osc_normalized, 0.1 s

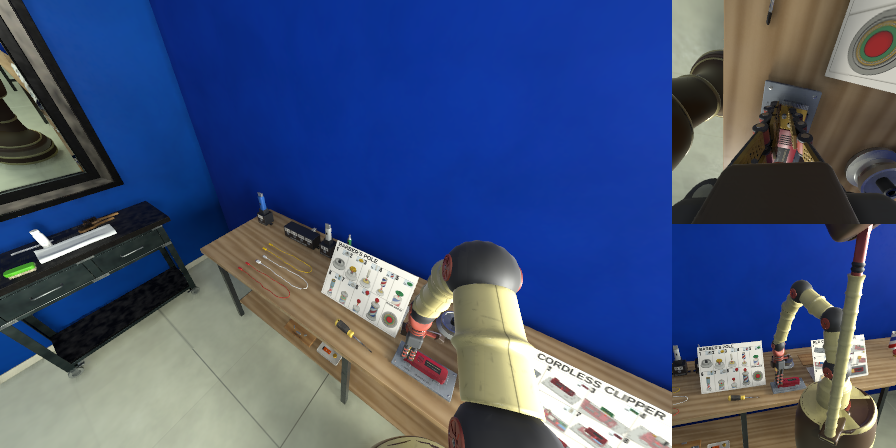R 445 -173 69, -1 0 -100, 87 -50 -1, 14. Base. Camera 64 175 1014, 80 -13 -59, -16 -99 0

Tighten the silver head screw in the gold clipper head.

[-0.005, 0.001, -0.009, 0.008, -0.011, 0.301, 0.79, 0.000, 0.000, 0.000]
